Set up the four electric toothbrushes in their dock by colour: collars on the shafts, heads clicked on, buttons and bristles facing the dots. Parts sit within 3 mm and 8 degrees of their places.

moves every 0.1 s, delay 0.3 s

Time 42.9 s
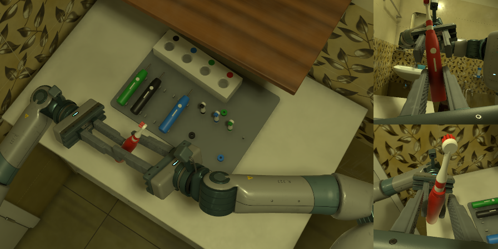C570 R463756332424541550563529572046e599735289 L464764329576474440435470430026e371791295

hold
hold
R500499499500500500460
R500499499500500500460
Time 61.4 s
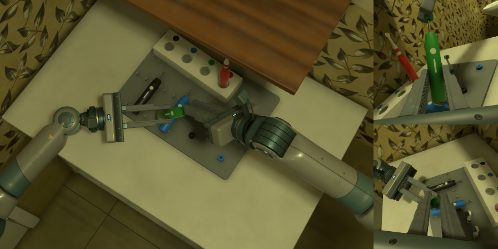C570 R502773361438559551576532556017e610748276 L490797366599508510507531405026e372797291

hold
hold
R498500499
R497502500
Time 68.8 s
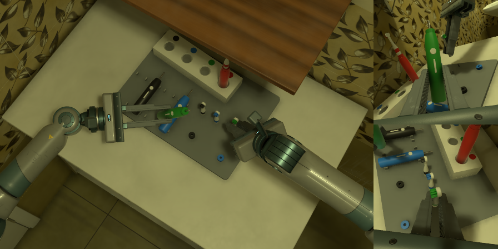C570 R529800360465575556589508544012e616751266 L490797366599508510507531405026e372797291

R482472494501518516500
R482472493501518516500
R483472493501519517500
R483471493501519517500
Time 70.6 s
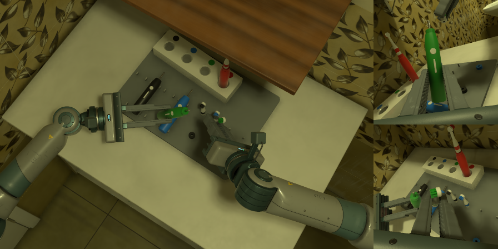C570 R515776355470555578584554494012e611757271 L490797366599508510507531405026e372797291

R486489507
R480485510500499500500
R477483512
R478485511
R482491509
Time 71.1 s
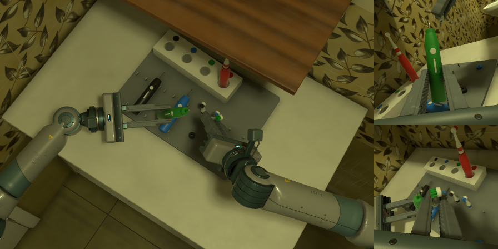C570 R510773357470555578584554494012e608757275 L490797366599508510507531405026e372797291

R486497505
R491502503
R493505502
R494506502
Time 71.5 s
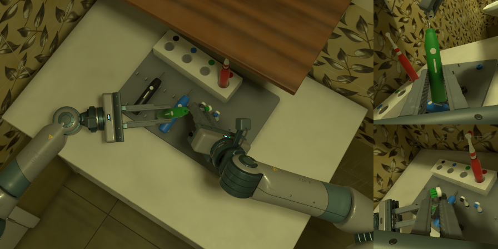C570 R505771361469555577584554495012e603756282 L490797366599508510507531405026e372797291

R494507501
R494506501
R495505500
hold
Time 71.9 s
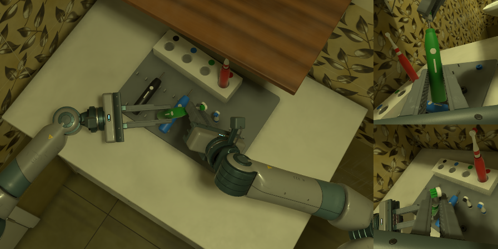C570 R503773361469555577584554495012e601758283 L490797366599508510507531405026e372797291

hold
hold
R498502500 L501496499500500499500
R496504500499499500500 L502495498
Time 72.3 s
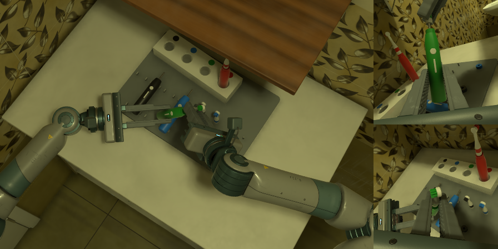C570 R502774362470555578584554495012e601759284 L490797366599508510507531405026e372797291

R494508502 L504493498500501498500
R491511503 L506490497500501497500
R490514504498499500500 L508489497500501496500
R488517504 L510486495500501495500
R489517504497498500500 L510485495
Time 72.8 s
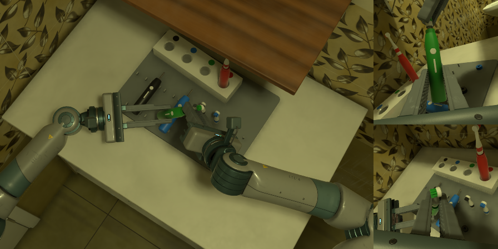C570 R501775363469555578584554495012e600760284 L490797367599507510508530405026e372797291

R489517502 L511483494
R491513500498498501500 L510484494
R494510498499499501500 L508487494502503497500
R496505496 L505491495502502499500
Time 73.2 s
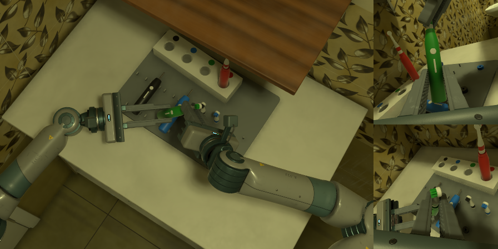C570 R501777364469556577584554495012e599760285 L490798367599507512509529405026e372798291

R499500495500500500500 L502495496501502500500
R500498495 L500498498501501500500
R501497496500500500500 L499500499
R501497497 L498501500500500501500
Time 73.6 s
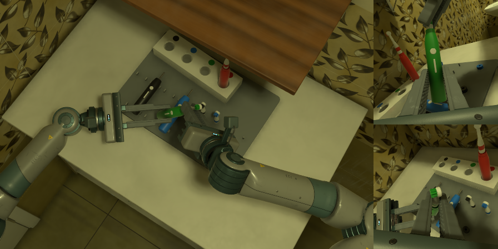C570 R501776363469555577584554495012e599760284 L490797366599508511508530405026e372797291

hold
hold
hold
R499499499
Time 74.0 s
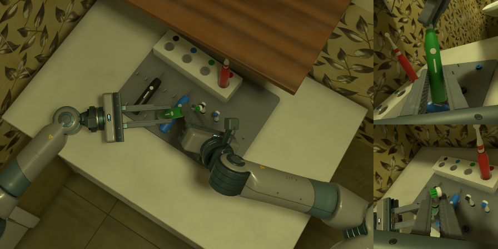C570 R501776362469555578584554495012e599760284 L490797366599508509507531405026e372797291

hold
hold
hold
hold
R500497498500500500534
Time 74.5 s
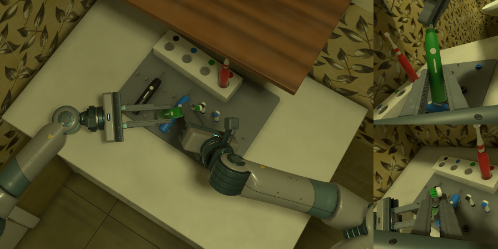C570 R501777363469555577584554495012e599761284 L490797366599508509506531405026e372797291

hold
R500498498
hold
hold
hold
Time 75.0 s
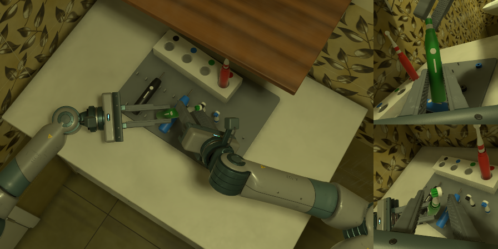C570 R501776362469555577584554495046e600760284 L490798367599509510507530405026e372797291

R498499498501500499500 L499498498
R495497495502499498500 L497495495498502499500
R490495491503496496500 L495492489496505498500
R482492485506492494500 L490486481492510498500
R474490480508489492500 L486481474489515497500
R469488476510486491500 L482477469487518497500
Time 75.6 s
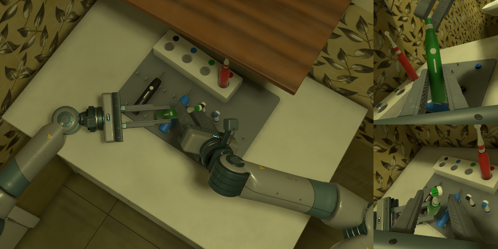C570 R500776361469555578585553497046e599760285 L489797365599509508505529404026e371796291

R466486474511483490500 L480476466486520497500
R466486473511481490500 L479475465485521497500
R466486472510480491500 L479475464485521497500
R467486471510480492500 L479475464484521497500
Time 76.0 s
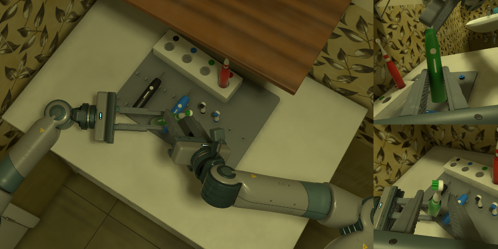C570 R490772354462550578589542517046e597759287 L483790355599505487486514402026e370793293

R467486471509479493500 L478474464485521497500
R467487471508478494500 L478474464485521497500
R467487471507478495500 L477475464485521498500
R468487471506478497500 L478475465485521498500
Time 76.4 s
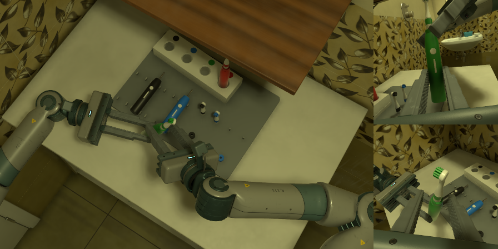C570 R479768345449545573586531540046e595757289 L476782344593498464464498407026e369789295

R469488471506478498500 L478475467485521498500
R471488472505479499500 L479476469486520497500
R474490474504481500500 L480479472487517497500
R480492480503485501500 L484483478490513498500
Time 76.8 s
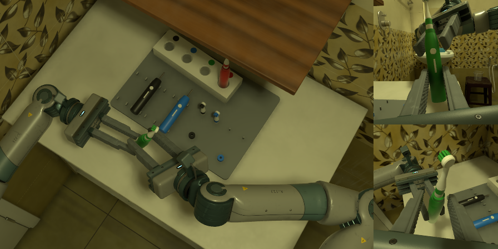C570 R470765337436543564576525560046e596753290 L470776335584490447446485417026e370787297

R486494486502489501500 L488488484493509499500
R492496492
R496498495 L497496495
hold
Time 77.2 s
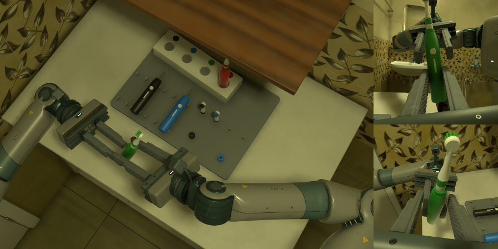C570 R463762330425541552563522574046e596751290 L464770327574480435432477430026e371787297

hold
R499499498500499500460
R500499499500500500460
R500499499500500500460
R499499498500500500490
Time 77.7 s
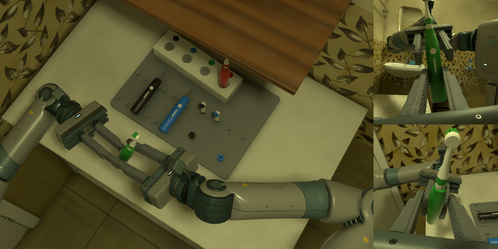C570 R462762330424541551562522575044e596750290 L464769327573480435432476431026e371787297

R499499498500500500490
R499499498500500500490 L500499499500500500500
hold
hold
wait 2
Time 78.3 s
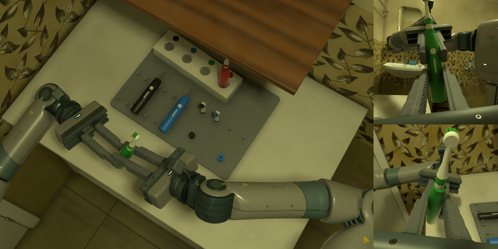C570 R462762330424541551562522575026e596750290 L464769326573480434431476431026e371787297

L500499499500500500514
hold
hold
hold
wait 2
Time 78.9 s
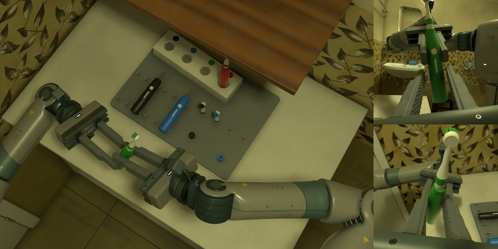C570 R462762330424541551562522575026e596750290 L464769327573479434431476431040e371787297

L499500500
R501498498 L495500503
R503498498 L491502507
R506498499500501500500 L484503512
R509499504499504499500 L481504515
R514502515499509498500 L482503514
R519506526498515497500 L487502510
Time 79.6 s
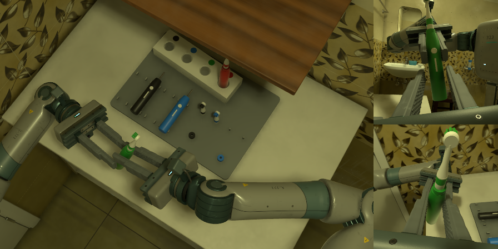C570 R463762330424541551562522575026e597750289 L462770329573479435431476431040e372787298

R523510537497520497500
R526513543497523496500
R528514546496524496500
R529515547496525495500
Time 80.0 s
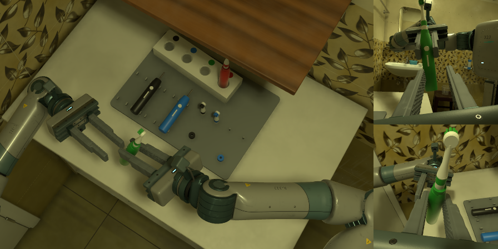C570 R467763335431543558570522568026e596750290 L457771333573479435431476431040e372785299

R529515547496526495500
R529515547497526495500
R529515546497526496500
R529514545497525496500
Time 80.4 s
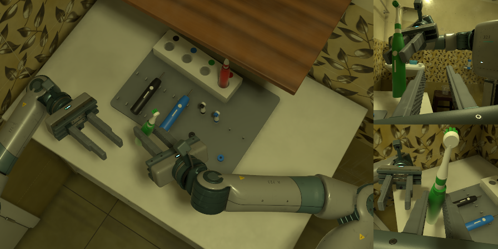C570 R477769352453550573588521543026e592751293 L457771333573479434431476431040e372785299

R529514545496525496500
R529514545496525495500
R529514544496525495500
R530514543496525495500
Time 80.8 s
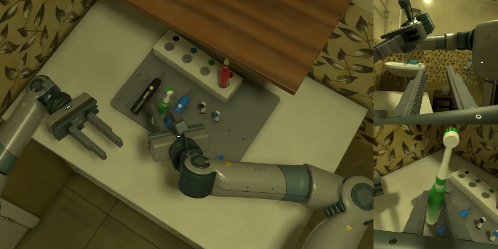C570 R486773365474554580596518519026e585752298 L457771333573479434431476431040e372785299

R530513543497525495500
R530513542497525495500
R529513542497526495500
R529514541497525495500
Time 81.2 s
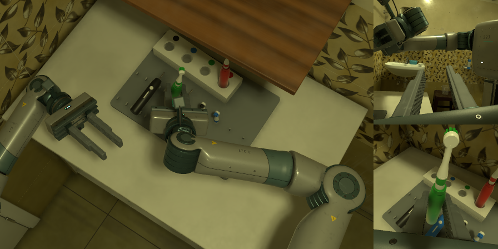C570 R495778380499559581599513491026e575752304 L457771333573479434431476431040e372785299

R529513541497525495500
R528514540497524496500
R526513537497523496500
R523513532497520497500
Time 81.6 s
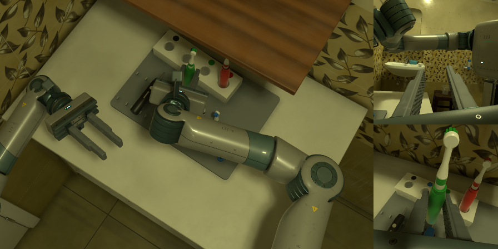C570 R506784396528562574592506460026e564752309 L457771333573479434431476431040e372785299

R517511523498515497500
R511508514499509498500
R506505506500505499500 L500499498
hold
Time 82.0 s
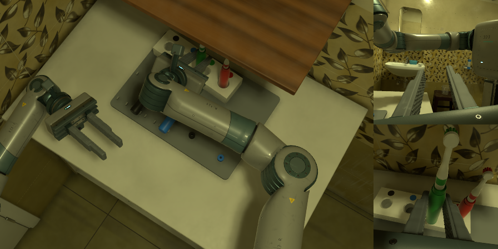C570 R514789407546563562580501440026e551752313 L456771333573479434431476431040e372785299

hold
hold
hold
hold
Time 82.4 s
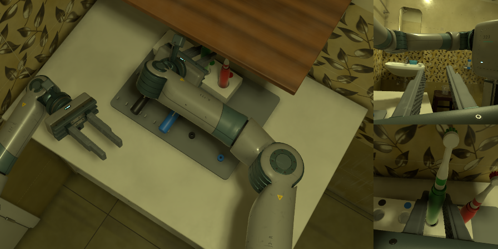C570 R516790409550563560577500436026e548752314 L456771333573479434431476431040e372785299

L501499499
R501498499 L502499498
hold
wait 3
R501500498
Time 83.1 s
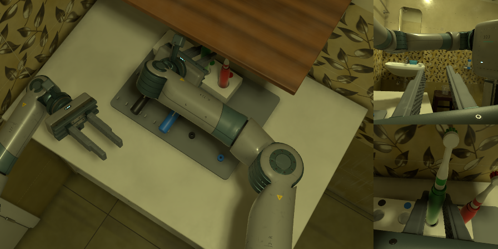C570 R516790409550563560577500436026e548752314 L457771333573479434431476431040e372785299

R501502498
R501505498
R500508499
R500511499
R500514499
R500516498
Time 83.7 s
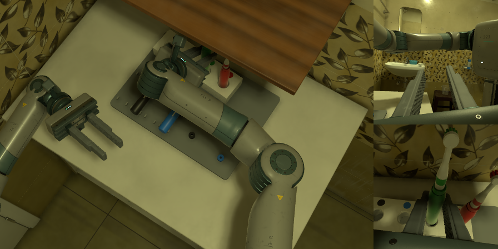C570 R516792409550563560577500436026e548753314 L457771333573479434431476431040e372785299

R501516498
R500515499
R500513499
R500509499
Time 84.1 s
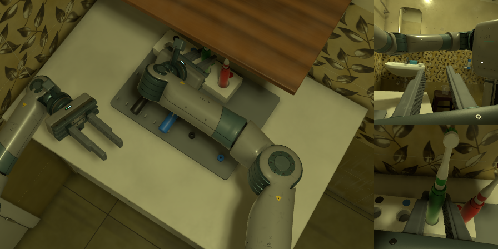C570 R516797409550563560577500436026e548756313 L457771333573479434431476431040e372785299

R500505498500500500514
hold
hold
R501500499
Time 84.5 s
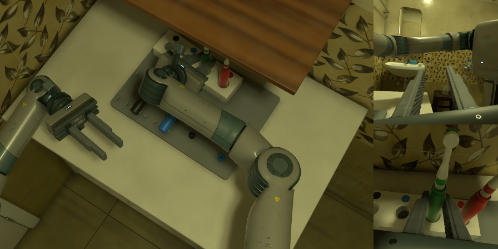C570 R516801409550563560577500436026e548758313 L457771333573479434431476431040e372785299

hold
hold
R500498498
R497497495
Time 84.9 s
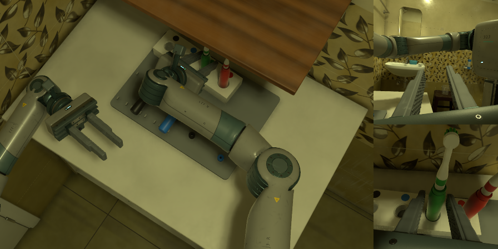C570 R516801409550563560577500436040e548758313 L457771333573479434431476431040e372785299

R494495491
R488492483 L501499499
R483489476500499500497 L501500500500499501500
R483486471500497500500 L504502502500497504500
R486484469498495500497 L507505504500493507500e489494499
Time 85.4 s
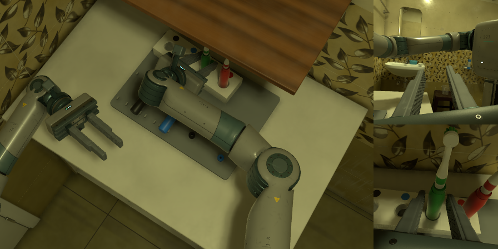C570 R515801407550563560577500436040e548758313 L457771333573479434431476431040e372785299

R493483469497492500500 L512509508501489511500
R500483470496490500500 L515513511501486515500
R505486471496488500500 L517516514501484518500
R507491472495487501500 L518517515501482519500
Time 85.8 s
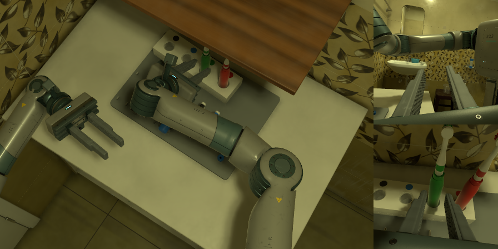C570 R509796397546563562580499440033e551757312 L459773334578484439437472427040e369784298

R508497473495487501500 L518517515501482519500
R508502473495487501500 L517517515502481519500
R508504474495486501500 L517517516502482519500
R508505473495486501500 L516518516502482519500
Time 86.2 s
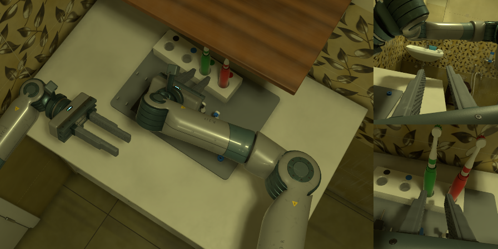C570 R511792389537567565588497452033e562756309 L464778339589502454458462417040e361781296

R508505473495486501500 L516517516501482519500
R508505473495487501500 L515518516501481519500
R508505473495487501500 L514517516501481519500
R508505473495487501500 L514517516502482519500
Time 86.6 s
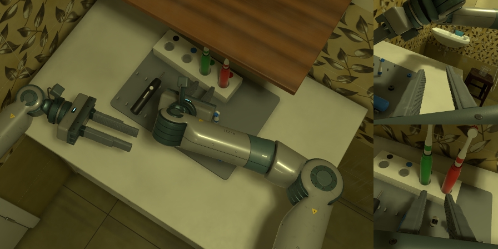C570 R513794380526570566594496467033e574756304 L470784345594522472484458411040e355775295

R508506473495486501500 L513516516502482519500
R508505473495486501500 L513516515502482519500
R508505472495486501500 L512517515501482519500
R507505472495487501500 L512516515501482519500
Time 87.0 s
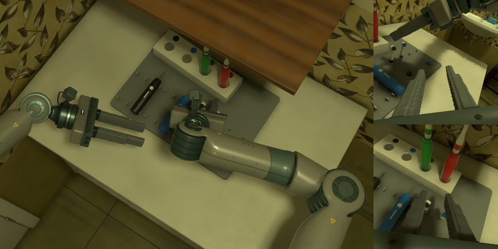C570 R515796373517573566598496479033e584756298 L474790349591540489508458410040e351766297

R507505472495487500500 L511516515501482519500
R507505472495487501500 L511516515502482519500
R508505472495486501500 L510516515502482519500
R508505472495486501500 L510515514501482519500
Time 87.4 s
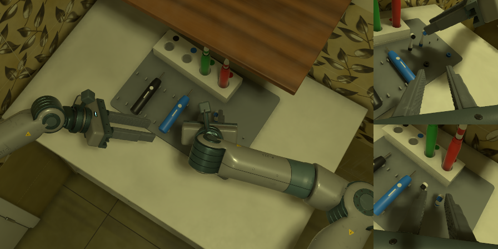C570 R518798363505577563600496497033e593756291 L479796355579560509537465414040e354752302

R508505472495486501500 L509515514501481519500e543463522
R507505472495486501500 L509514515501481519500
R507505472495487501500 L508514515502481519500
R507506472495487501500 L508513514502482519500
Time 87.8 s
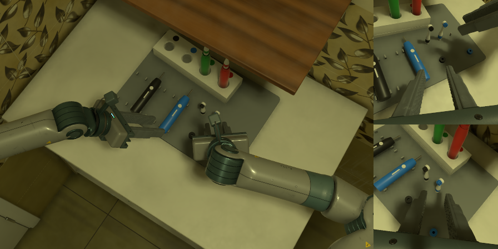C570 R520800356496580560599497510033e602754283 L482801359564573523557474422040e364739309

R507510474495488500500 L507512512502484518500
R506515478496489500500 L506509509501486515500
R504518484 L503506507501490510500
R501518490498496500500 L501503503501494506500
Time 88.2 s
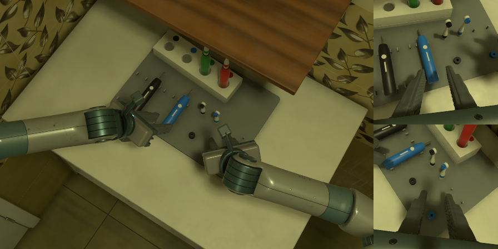C570 R523802346486584553596499527033e609753275 L485807365539585535577492436040e380731314

R499512495499498500500
hold
R499501499
L499499499
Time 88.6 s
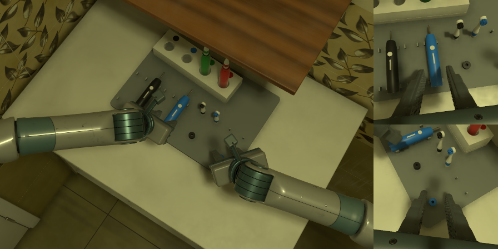C570 R524808342483585550594500533033e612755272 L486809367527588539582500443040e388729316

hold
hold
R499499499
hold
R498499499 L498499499
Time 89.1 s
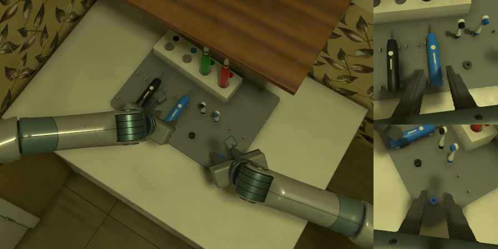C570 R524809342483585550594500533033e612755271 L486809367527588539583500444040e389729316

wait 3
R499502500 L500502501
R499505501 L501506503
R498512502 L503513505
R497517503 L504519507
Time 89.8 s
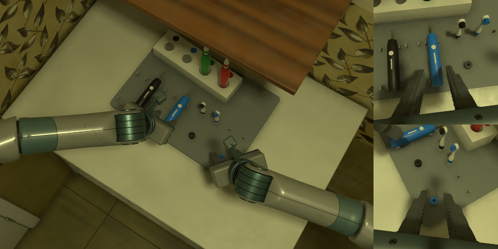C570 R524809342483585550594500533033e612755271 L486809367527588539583500444040e389729316

R497521503 L505522509
R498521504 L506521509
R498520503 L505518508
R498516503 L504514506
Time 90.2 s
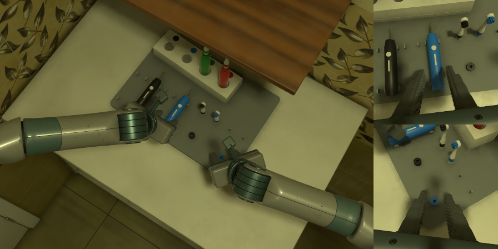C570 R523814343483585550594500533033e611757272 L487814369527588539582500443040e391733316

R498511501 L503510504
R498507500 L502506502e508503501
Le506502501
hold
